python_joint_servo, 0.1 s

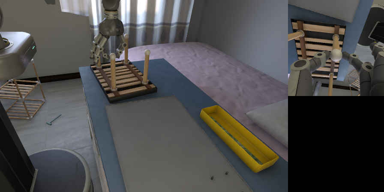R joints -64 32 -51 120 21 53 140, 487 162 1022, 0 0 -100, -96 -28 0, 28, tips 0 -27 176, 30 96 176, 0 25 178, -30 95 176. Torso joints 852. Base. Camera 406 -676 1366, 25 78 -57, 96 -25 7
arm.servo_j([-1.110, 0.551, -0.888, 2.087, 0.374, 0.916, 2.451])
arm.gripper.move(0.028)
arm.move_thumb(0.000, -0.027, 0.176)
arm.move_index(0.030, 0.096, 0.176)
arm.move_middle(0.000, 0.025, 0.178)
arm.move_ring(-0.030, 0.095, 0.176)
torso.move(0.852)
base.move(0.000, 0.000, 0.000)

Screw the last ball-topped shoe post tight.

arm.servo_j([-1.102, 0.547, -0.878, 2.086, 0.367, 0.913, 2.424])
arm.gripper.move(0.032)
arm.move_thumb(0.000, -0.030, 0.176)
arm.move_index(0.030, 0.095, 0.176)
arm.move_middle(0.000, 0.027, 0.178)
arm.move_ring(-0.030, 0.096, 0.176)
